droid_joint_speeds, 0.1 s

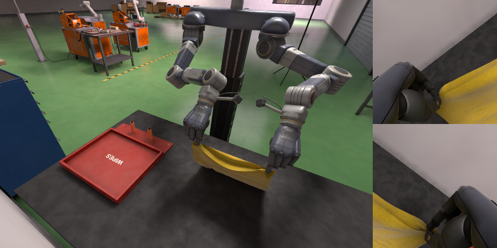R joints -14 63 -50 58 6 -78 57, 635 104 228, 17 0 -99, 99 -1 17, 0, tips 13 30 124, 18 44 123, 7 45 62, -10 43 56, -22 42 51. L joints 63 77 -86 83 58 -49 26, 620 349 228, 16 0 -99, -99 1 -16, 0, tips 16 -49 121, 16 -62 124, 6 -45 63, -10 -43 56, -22 -42 51. Torso joints 651. Base. Camera 1064 283 654, -71 -37 -59, -48 88 3

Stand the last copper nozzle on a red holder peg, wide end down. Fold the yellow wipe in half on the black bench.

[-0.03, 0.38, 0.12, 0.04, 0.07, -0.27, -0.13, 1.00, 0.000, 0.000, 0.000, 0.000, 0.000, 0.000, 0.000, 0.000, 0.000, 0.000, 0.000, 0.000, 0.000, 0.000, 0.000, 0.03, 0.32, 0.30, 0.11, 0.22, -0.13, 0.05, 1.00, 0.000, 0.000, 0.000, 0.000, 0.000, 0.000, 0.000, 0.000, 0.000, 0.000, 0.000, 0.000, 0.000, 0.000, 0.000, -0.010, 0.000, 0.000, 0.00]
